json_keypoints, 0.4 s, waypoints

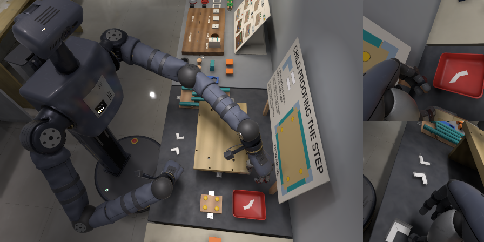R 398 -95 58, -17 0 -99, 0 100 0, 23, tips 15 17 124, 15 66 126, 6 43 74, -10 40 66, -22 39 60. L 729 -1 146, -6 3 -100, -87 49 7, 26, tips 15 -27 124, 23 -67 125, 6 -68 125, -10 -40 66, -21 -39 59. Base. Camera 646 -363 1035, -26 47 -85, 92 38 -7
{"right": {"points": [418.3, -95.5, 176.6, 398.5, -116.5, 58.2, 398.4, -73.6, 58.3], "thumb": [15.1, 16.8, 124.2], "index": [15.4, 66.2, 125.5], "middle": [6.1, 43.3, 74.1], "ring": [-9.9, 40.0, 66.1], "little": [-21.6, 39.2, 59.6]}, "left": {"points": [736.6, -5.1, 265.4, 709.5, 9.9, 147.3, 749.1, -12.6, 144.2], "thumb": [15.0, -26.9, 123.6], "index": [23.3, -67.3, 125.2], "middle": [6.2, -67.8, 125.2], "ring": [-9.7, -40.0, 65.9], "little": [-21.5, -39.3, 59.4]}, "base": [0.0, 0.0, 0.000]}

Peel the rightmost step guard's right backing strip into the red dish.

{"right": {"points": [422.3, -95.8, 174.5, 402.0, -112.7, 56.1, 401.8, -77.9, 56.3], "thumb": [15.2, 24.7, 124.3], "index": [15.9, 59.6, 124.4], "middle": [6.1, 43.5, 74.1], "ring": [-9.9, 40.0, 65.6], "little": [-21.4, 39.3, 59.6]}, "left": {"points": [734.9, -3.9, 233.7, 700.7, 14.7, 116.2, 753.5, -14.8, 111.8], "thumb": [24.6, -12.5, 126.0], "index": [23.3, -67.5, 125.3], "middle": [6.4, -68.1, 125.7], "ring": [-9.7, -40.0, 66.0], "little": [-21.3, -39.3, 59.5]}, "base": [-0.2, 0.0, 0.000]}
